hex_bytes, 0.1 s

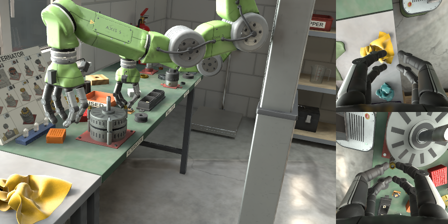R -124 500 1371, 0 100 0, -100 0 6, 11, tips 19 -12 146, 18 15 147, -18 7 146, -18 -7 146. L -235 373 878, 0 100 0, 88 0 -47, 23, tips 18 20 147, 18 -20 147, -18 -19 147, -18 19 147. Base. Camera 614, 3 36 93, 100 -8 0

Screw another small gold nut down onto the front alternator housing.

8048257FE8038015C0DFD8007E08018008227FB8008278018007D9801800800800800800800D09800800800800800800800800800800800800800800800
